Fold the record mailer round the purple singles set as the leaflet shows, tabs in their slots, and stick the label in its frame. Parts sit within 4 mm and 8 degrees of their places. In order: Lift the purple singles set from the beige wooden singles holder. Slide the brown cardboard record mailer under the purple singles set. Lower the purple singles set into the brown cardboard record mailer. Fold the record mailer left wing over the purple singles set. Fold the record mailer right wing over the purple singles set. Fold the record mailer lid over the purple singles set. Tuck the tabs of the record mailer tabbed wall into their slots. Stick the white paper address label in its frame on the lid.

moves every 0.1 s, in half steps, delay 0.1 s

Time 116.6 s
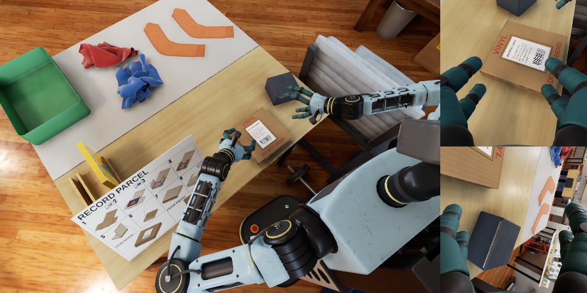C567 R572710391426553541454415526112t518434631i519566631m481566631r481434631e685654367 L519707348542559569585500448069t518543631i519457631m481457631r481544631e476669236

done
